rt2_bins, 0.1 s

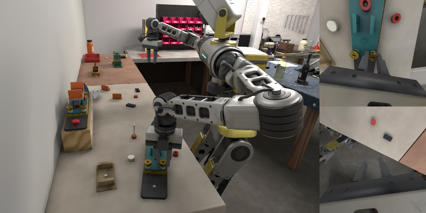R 336 -389 212, 0 0 -100, 81 -59 0, 34. L 283 340 48, 0 0 -100, -99 16 0, 23. Base. Camera 319 908 514, -3 -91 -42, -100 1 3

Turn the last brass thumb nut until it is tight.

0 128 128 128 128 128 128 176 128 128 128 128 128 82 255 128 128 128
